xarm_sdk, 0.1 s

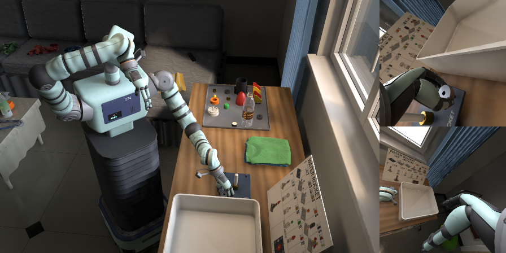R 405 -11 568, 0 0 -100, 100 0 0, 81, tips 13 -10 103, 18 89 104, 3 90 105. L 597 240 52, 0 0 -100, -95 -32 0, 27, tips 13 -20 104, 18 -59 105, 3 -60 105. Base. Camera 1327 -385 1242, -66 41 -63, 54 84 -2
right.set_servo_cartesian([404.7, -10.7, 567.6, 179.9, -0.1, 90.0])
right.set_gripper_position(850)
right.move_thumb(12.6, -10.3, 103.3)
right.move_index(17.8, 89.0, 104.3)
right.move_middle(3.4, 89.6, 105.3)
left.set_servo_cartesian([597.2, 240.0, 52.0, 179.7, -0.1, -71.0])
left.set_gripper_position(281)
left.move_thumb(13.1, -20.3, 104.3)
left.move_index(17.6, -58.8, 105.0)
left.move_middle(3.3, -60.2, 104.9)
base.move(0.0, 0.0, 0.0)

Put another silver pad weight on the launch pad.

left.set_servo_cartesian([597.2, 238.2, 50.1, 180.1, 0.2, -71.0])
left.set_gripper_position(123)
left.move_thumb(14.4, -35.4, 100.2)
left.move_index(17.1, -49.5, 103.1)
left.move_middle(4.1, -54.8, 103.2)
